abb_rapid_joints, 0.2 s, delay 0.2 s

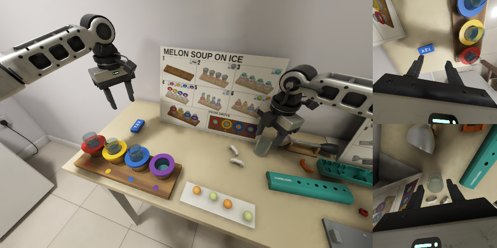R joints 87 39 -92 88 -92 86 -72, 499 -190 74, 0 0 -100, -86 -51 0, 57. L joints 85 50 -72 83 86 -104 -92, 503 302 162, 0 -1 -100, -82 57 0, 54. Torso joints 382. Base. Head 10 42. Camera 122 15 442, 73 13 -67, 17 -98 0
T_ROB_R: MoveAbsJ [87.5,38.7,-92.4,87.5,-91.8,85.9,-71.9], vmax, fine, tool0;
T_ROB_R: g_MoveTo 56.7;
T_ROB_L: MoveAbsJ [85.3,49.7,-72.4,83.4,85.6,-103.5,-91.7], vmax, fine, tool0;
T_ROB_L: g_MoveTo 54.2;
Set_torso [382.1];
Set_base [0.0,0.0,0.0];
Set_head [10.1,42.0];

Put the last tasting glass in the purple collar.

T_ROB_R: MoveAbsJ [85.8,38.5,-93.1,87.0,-93.1,84.1,-72.0], vmax, fine, tool0;
Set_base [0.0,-0.1,0.0];
